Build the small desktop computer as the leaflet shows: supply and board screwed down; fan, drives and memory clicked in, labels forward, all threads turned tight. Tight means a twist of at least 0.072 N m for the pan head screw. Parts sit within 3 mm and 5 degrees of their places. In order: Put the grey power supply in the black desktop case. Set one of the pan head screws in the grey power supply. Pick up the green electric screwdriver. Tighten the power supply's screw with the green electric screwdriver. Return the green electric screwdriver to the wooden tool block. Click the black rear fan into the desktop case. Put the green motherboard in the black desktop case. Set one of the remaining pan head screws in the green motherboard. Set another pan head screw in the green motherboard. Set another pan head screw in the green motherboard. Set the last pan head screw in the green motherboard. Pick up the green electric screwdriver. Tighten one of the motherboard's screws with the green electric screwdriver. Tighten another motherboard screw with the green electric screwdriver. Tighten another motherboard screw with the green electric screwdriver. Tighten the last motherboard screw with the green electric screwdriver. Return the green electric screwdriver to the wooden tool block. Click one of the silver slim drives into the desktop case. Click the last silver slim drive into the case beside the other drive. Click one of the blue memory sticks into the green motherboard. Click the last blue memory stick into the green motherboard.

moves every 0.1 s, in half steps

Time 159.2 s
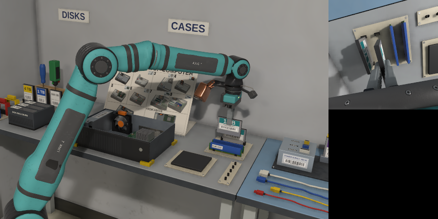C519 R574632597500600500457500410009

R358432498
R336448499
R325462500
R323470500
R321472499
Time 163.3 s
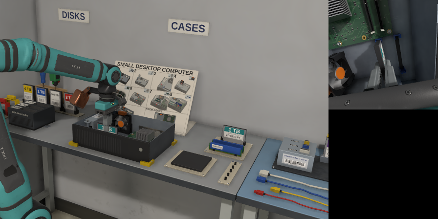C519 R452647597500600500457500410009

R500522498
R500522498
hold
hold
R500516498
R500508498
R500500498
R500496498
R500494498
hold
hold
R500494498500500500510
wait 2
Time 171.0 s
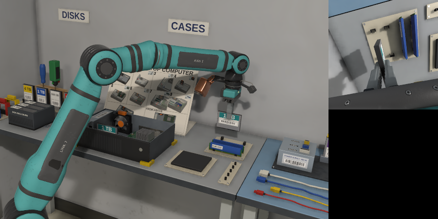C519 R574629605500600500457500410009

R341448477
R329462476
R325472476
R326474474
R326476474
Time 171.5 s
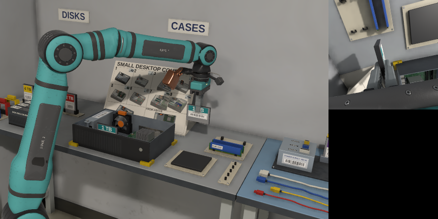C519 R540623600500600500457500410009

R326476474
R326476474
R326474474
R325474476
R325474476
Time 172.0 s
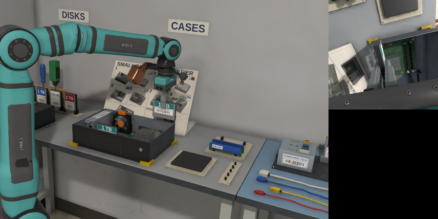C519 R505618595500600500457500410009

R325476476
R325476476
R326476474
R324480473
R328486474
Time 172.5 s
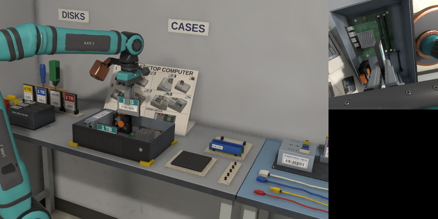C519 R470614590501600500456500410009

R339502477
R361522481
R401550486
R441574491
R474592496
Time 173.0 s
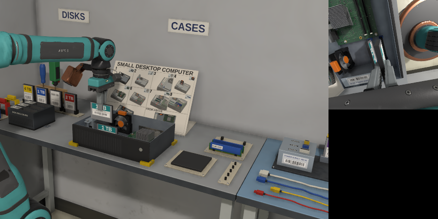C519 R447623587500600500457500410009

R490598499
R498588500
R500572498
R500544498
hold
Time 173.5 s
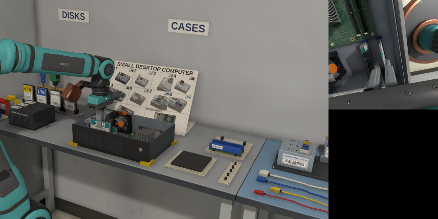C519 R446638587500600500457500410009

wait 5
R502498498
hold
hold
hold
R500510498
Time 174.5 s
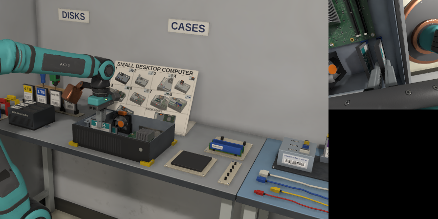C519 R447639587500600500457500410009

R500520498
R500530498
R500532498
R498532498
R498534498
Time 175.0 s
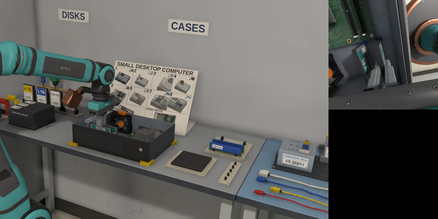C519 R447645587500600500457500410009

R498532498
R500528498
R500524498
hold
hold
R500524498500500500500
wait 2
R500516498
R500508498
R500502498
R500496498
R500494498
hold
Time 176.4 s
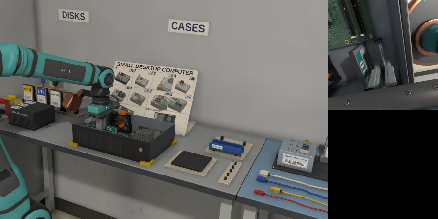C519 R447647587500600500457500410009

hold
R500494498500500500510
hold
hold
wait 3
R498476498
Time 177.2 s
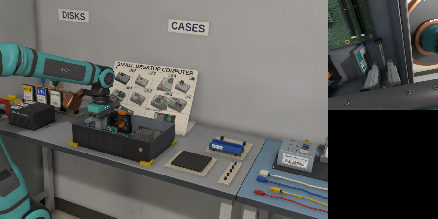C519 R447646587500600500457500410019

R498452498
R500422498
R504408496
R526416496
R555436494500500500503
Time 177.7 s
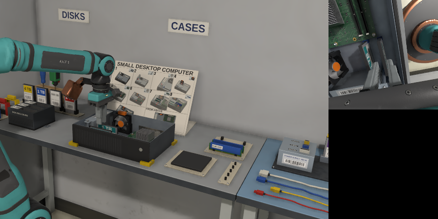C519 R447633587500600500457500410019

R599464492
R637486489
R666502488
R678512487
R682516485
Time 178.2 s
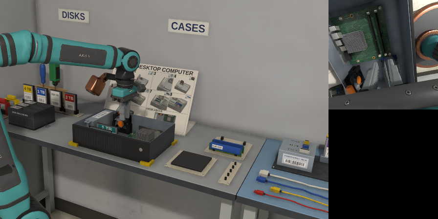C519 R473629585499600501457500410022

R682516483
R682516483
R682516483
R682516485
R682516485
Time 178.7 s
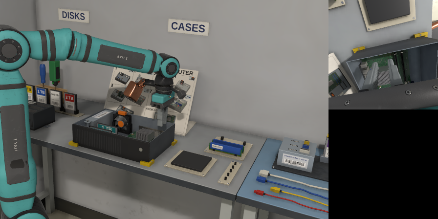C519 R510633583499600501457500410022

R682516485
R682516485
R682518487
R680518487
R670524488
